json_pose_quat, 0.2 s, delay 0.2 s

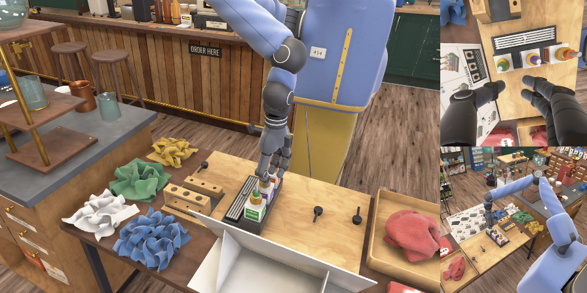R 783 -26 216, -1 2 -100, -98 21 2, 32, tips 0 -28 177, 15 26 178, -15 26 178. Base. Camera 1486 165 803, -74 -38 -56, -45 89 -1
{"arm": {"position": [0.783, -0.026, 0.216], "rotation": [0.001, 0.629, -0.777, -0.011], "gripper": 0.032, "thumb": [0.000, -0.028, 0.177], "index": [0.015, 0.026, 0.178], "middle": [-0.015, 0.026, 0.178]}, "base": [0.000, 0.000, 0.000]}

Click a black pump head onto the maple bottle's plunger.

{"arm": {"position": [0.728, 0.042, 0.157], "rotation": [0.002, 0.460, -0.888, -0.007], "gripper": 0.040, "thumb": [0.000, -0.032, 0.176], "index": [0.015, 0.031, 0.178], "middle": [-0.015, 0.030, 0.178]}}
